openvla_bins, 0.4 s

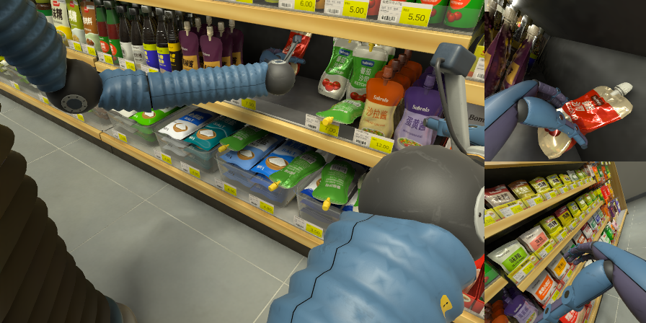R 291 -33 396, 33 -33 89, 94 18 -29, 116, tips 15 -27 139, 23 111 142, 6 111 142, -11 111 137. L 149 -326 1099, 61 -27 74, 77 41 -49, 44, tips 14 2 143, 22 -59 141, 6 -54 142, -10 -61 138. Camera 866, -2 -81 -58

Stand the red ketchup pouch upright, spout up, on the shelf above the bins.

128 128 128 128 128 128 255 128 128 128 128 128 128 128 128 128 128 128 128 137 126 140 128 128 128 64 128 128 128 128 128 128 128 128 128 128 128 128
